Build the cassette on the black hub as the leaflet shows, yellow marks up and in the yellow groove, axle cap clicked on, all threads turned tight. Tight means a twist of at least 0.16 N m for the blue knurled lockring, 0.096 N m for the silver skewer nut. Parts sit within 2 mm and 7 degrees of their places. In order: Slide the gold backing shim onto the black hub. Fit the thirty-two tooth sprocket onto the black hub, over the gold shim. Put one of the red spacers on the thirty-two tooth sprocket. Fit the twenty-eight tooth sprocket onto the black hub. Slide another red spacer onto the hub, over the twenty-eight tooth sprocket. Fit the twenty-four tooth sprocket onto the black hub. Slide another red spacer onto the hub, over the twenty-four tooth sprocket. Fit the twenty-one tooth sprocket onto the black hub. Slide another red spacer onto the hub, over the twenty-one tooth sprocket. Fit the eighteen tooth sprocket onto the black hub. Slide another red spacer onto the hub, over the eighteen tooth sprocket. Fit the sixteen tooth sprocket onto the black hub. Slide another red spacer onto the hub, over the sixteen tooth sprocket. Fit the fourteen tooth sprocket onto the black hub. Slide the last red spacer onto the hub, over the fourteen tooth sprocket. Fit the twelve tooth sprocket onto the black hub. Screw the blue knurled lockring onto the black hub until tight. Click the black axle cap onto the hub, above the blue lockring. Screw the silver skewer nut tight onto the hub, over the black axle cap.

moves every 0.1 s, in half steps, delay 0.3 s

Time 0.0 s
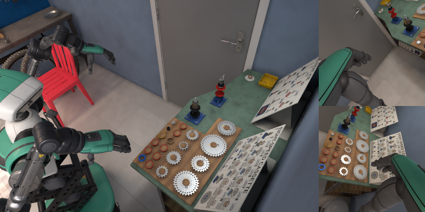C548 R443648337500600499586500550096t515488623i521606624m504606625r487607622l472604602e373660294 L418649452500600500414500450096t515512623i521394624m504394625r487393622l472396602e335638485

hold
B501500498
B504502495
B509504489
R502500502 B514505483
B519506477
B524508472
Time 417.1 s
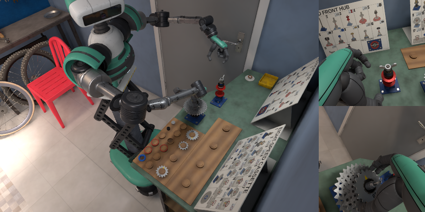C548 R527716447501600501512499599072t515503624i524590625m506591625r490541559l479541553e463642377 L562688494481591462412501547040t515491617i515415618m506457575r491460566l479461560e489662581

hold
R500500500
hold
Rt500505501i500497501m500498500
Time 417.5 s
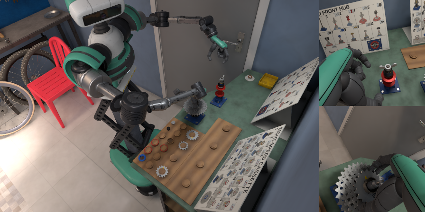C548 R527719447501600501512499599072t515504624i524590625m506591625r490541559l479541553e463643378 L562688494481591462412500547040t515491617i515415618m506457575r491460566l479461560e489662581

Rt500502500i500499500m500499500
Rt500499500i500501500m500501500
Rt500499500i500502500
Rt500498500i500502500m500502500
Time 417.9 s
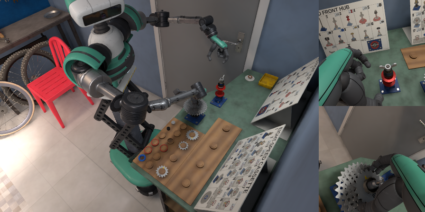C548 R527719447501600501512499599073t515503625i524590625m506591625r490541559l479541553e463643378 L562688494481591462412501547040t515491617i515415618m506457575r491460566l479461560e489662581

Rt500498500i500503500m500503500
Rt500494500i500506500m500506500r500500502l500499502
Ri500505500m500504500r500498503
Rt500497500i500502500r500498504l501498503
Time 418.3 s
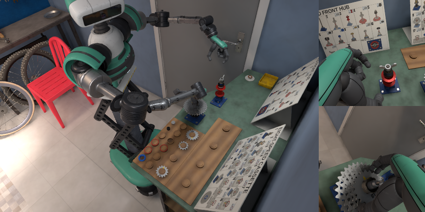C548 R527719447501600501512499599076t515502624i524592625m506592625r490541559l479541553e463643378 L562688494481591462412501547040t515491617i515415618m506457575r491460566l479461560e489662581

Rr500498503l501498503
Rr500500502l501499503
Rr500500502l500500502
Rl500500502
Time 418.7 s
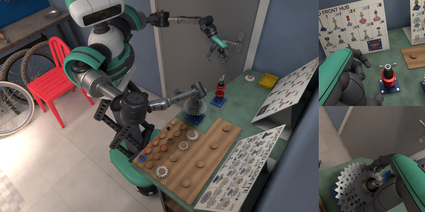C548 R527719447501600501512499599086t515496624i524598625m506597625r490539562l479540556e463643378 L562688494481591462412501547040t515491617i515415618m506457575r491460566l479461560e489662581

Rr500500502
Rr500501501
R500496500t500503500i500497500m500497500r500501501
R500476500t500508500i500491500m500492500
R498452498t500512500i500488500m500488500
R490430488t500511500i500488500m500488500e485462481
R476422474500498500500t500503500i500498500m500498500e471456469
